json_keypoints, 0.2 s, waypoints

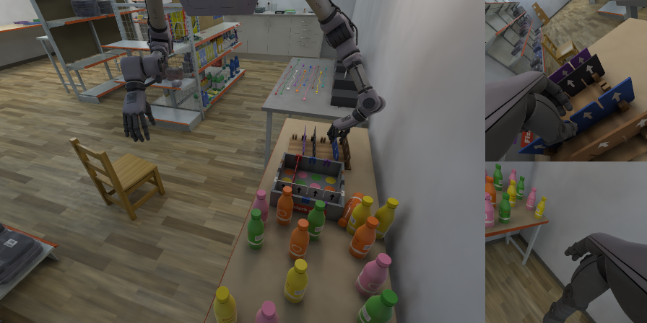R 266 -275 1066, 4 11 -99, 100 4 5, 96, tips 15 -12 123, 26 105 124, 5 106 125, -16 106 122, -40 102 103. L 62 523 873, 0 -1 -100, 25 97 -1, 20, tips 15 -29 124, 22 -64 125, 5 -63 125, -11 -40 66, -27 -37 59. Base. Camera 1009 70 1496, -78 -1 -62, 1 100 -2
{"right": {"points": [260.8, -287.9, 1185.2, 208.2, -277.3, 1063.2, 324.0, -272.8, 1068.8], "thumb": [15.0, -12.0, 123.1], "index": [25.9, 105.4, 124.4], "middle": [5.0, 106.3, 125.3], "ring": [-16.1, 106.2, 121.7], "little": [-39.7, 102.0, 103.2]}, "left": {"points": [61.6, 523.8, 993.3, 66.8, 542.3, 873.2, 56.9, 503.8, 873.4], "thumb": [15.1, -28.9, 123.8], "index": [22.0, -63.9, 124.9], "middle": [5.0, -63.4, 125.0], "ring": [-11.3, -40.3, 65.8], "little": [-27.0, -37.3, 59.5]}, "base": [0.0, 0.0, 0.000]}

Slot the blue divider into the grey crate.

{"right": {"points": [261.2, -288.0, 1185.4, 208.6, -277.3, 1063.4, 324.3, -272.8, 1069.0]}, "left": {"points": [61.4, 522.7, 977.4, 65.7, 538.8, 857.5, 57.6, 507.5, 857.3], "thumb": [15.1, -32.8, 123.8], "index": [22.0, -61.0, 124.9], "middle": [5.0, -59.9, 125.0], "ring": [-11.4, -40.2, 65.9], "little": [-27.0, -37.3, 59.6]}, "base": [-0.1, 0.1, 0.000]}
